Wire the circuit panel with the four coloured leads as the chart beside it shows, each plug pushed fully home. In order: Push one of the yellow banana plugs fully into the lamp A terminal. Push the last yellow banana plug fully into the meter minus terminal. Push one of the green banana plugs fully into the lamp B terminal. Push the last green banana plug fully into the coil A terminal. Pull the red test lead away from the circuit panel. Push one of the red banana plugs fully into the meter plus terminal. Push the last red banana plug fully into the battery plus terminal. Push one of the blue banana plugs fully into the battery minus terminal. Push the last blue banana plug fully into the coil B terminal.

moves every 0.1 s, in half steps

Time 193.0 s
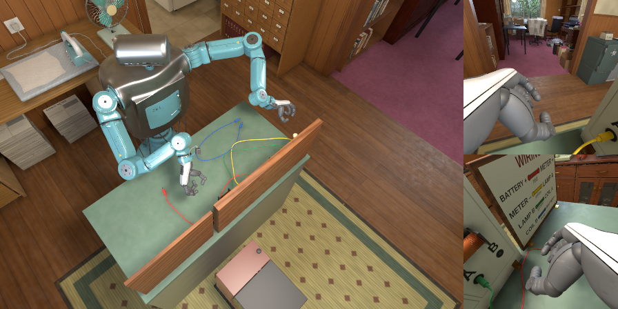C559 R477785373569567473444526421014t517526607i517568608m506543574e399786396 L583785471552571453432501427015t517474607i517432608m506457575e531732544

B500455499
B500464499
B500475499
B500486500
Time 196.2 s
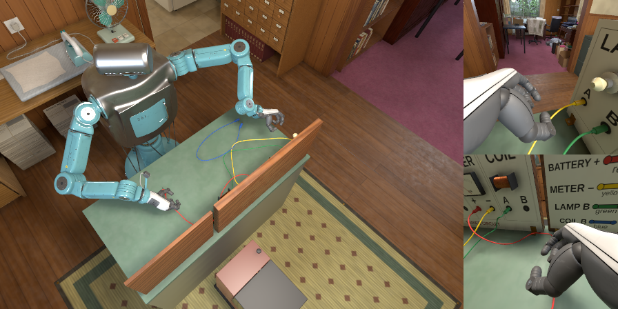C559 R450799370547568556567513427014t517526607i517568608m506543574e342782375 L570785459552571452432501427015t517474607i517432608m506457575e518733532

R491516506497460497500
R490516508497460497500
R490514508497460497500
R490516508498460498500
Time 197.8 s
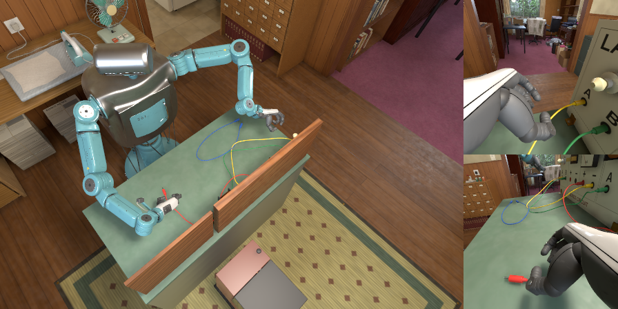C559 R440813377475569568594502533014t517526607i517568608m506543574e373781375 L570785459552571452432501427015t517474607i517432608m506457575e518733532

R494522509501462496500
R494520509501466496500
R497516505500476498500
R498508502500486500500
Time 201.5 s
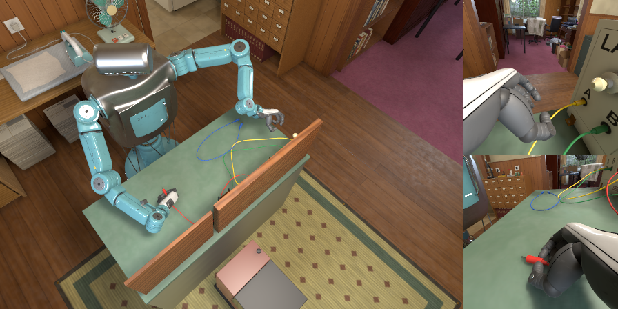C559 R433826386459570559581499558001t518534606i519556608m506544572e377786380 L570785459552571452432501427015t517474607i517432608m506457575e518733532

R498498498500502500500i502490494m500500497
R501488494500506502500m500500497
R510470490500516502500t500509496i501491495m500500497e482488488
R516456483498526502500t500506498i500494497m500500497
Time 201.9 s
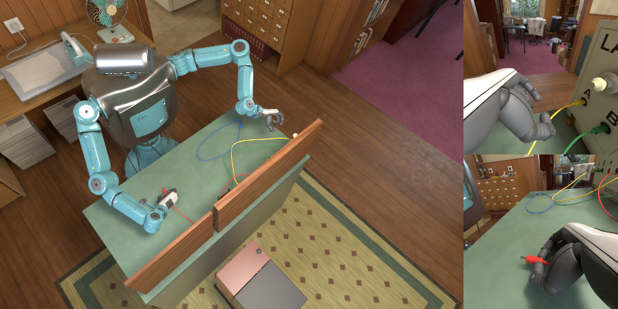C559 R435821384463570561586500551001t518534606i519556608m506544568e375785378 L570785459552571452432501427015t517474607i517432608m506457575e518733532

R519456479498534502500t500505498m500500497
R519460479498538502500m500500497
R518464481500540502500i501494497m500500497
R518466483499540504500m500500497
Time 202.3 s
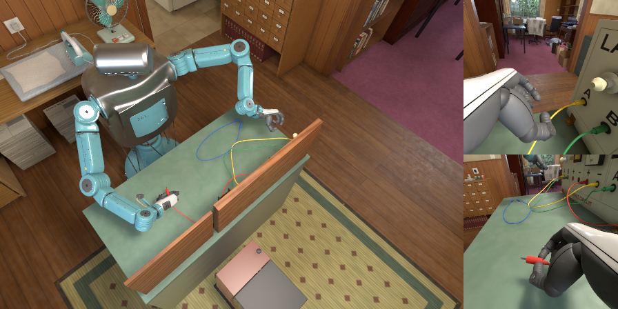C559 R439813380480570568597503526001t517534606i518557608m506544564e367784376 L570785459552571452431501427015t517474607i517432608m506457575e518733532

R518468483499540504500
R518470483500540502500
R518472483500540502500
R518472483499540504500
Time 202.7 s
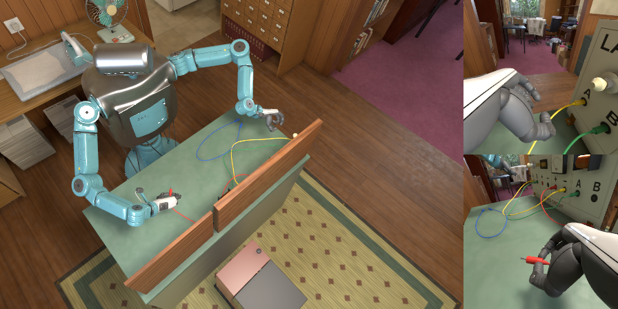C559 R444807377499571571600505496001t517534606i518557608m506544563e359784375 L570785459552571452431501427015t517474607i517432608m506457575e518733532

R517472485499540504500
R515472485500538502500
R515474485500538502500
R517476485501540504500
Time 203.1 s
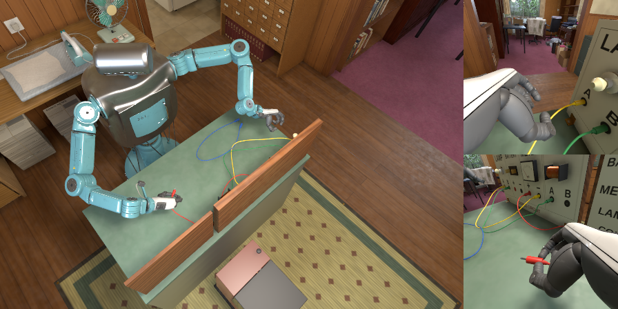C559 R448801373517571568595508468001t517534606i518557608m506544563e353783374 L570785459552571452432501427015t517474607i517432608m506457575e518733532

R517476485501540504500
R517474487502540502500
R517474487502540502500
R517476485501540504500e489484494
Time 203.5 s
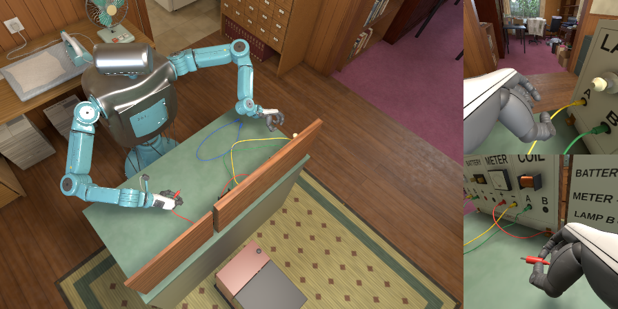C559 R452796371533571562583510445001t517534606i518557608m506544563e349781374 L570785459552571452432501427015t517474607i517432608m506457575e518733532

R517476485501540504500
R517476487502540502500
R517476487502540502500
R517476487502540502500
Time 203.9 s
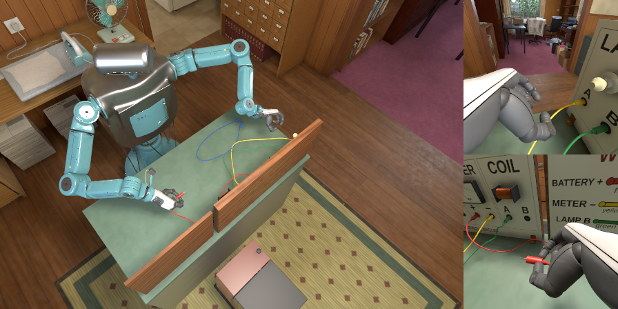C559 R457790367549572549560513421001t517534606i518557608m506544563e350779372 L570785459552571452432501427015t517474607i517432608m506457575e518732531

R517476487503538503500
R517478487503536503500
R513482488502530502500
R509490494502520500500
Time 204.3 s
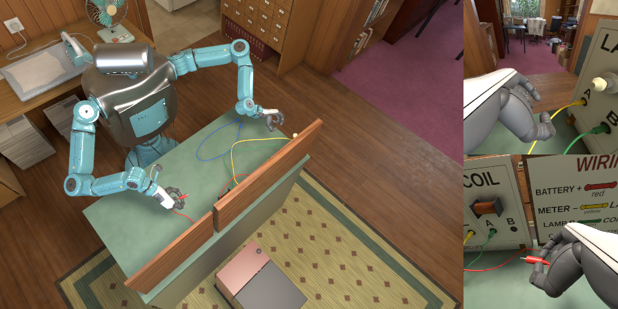C559 R460786364558572537540515409001t517534606i518557608m506544563e355778372 L570785459552571452432501427015t517474607i517432608m506457575e518732531

hold
R502498500500502500500
hold
R500500500
B500501500
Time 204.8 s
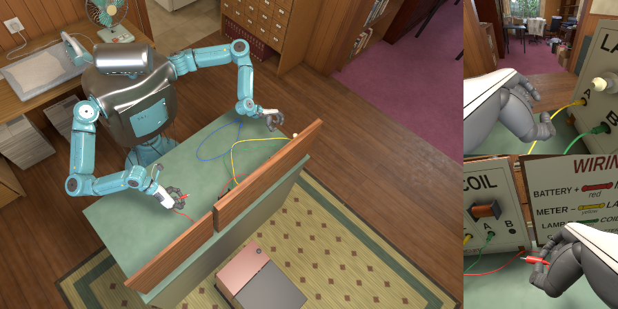C559 R461786364559572536538515409001t517534606i518557608m506544563e356778372 L570785459552571452432501427015t517474607i517432608m506457575e518732531

B500505500
B500513500
B500522500
R502500502 B500531501
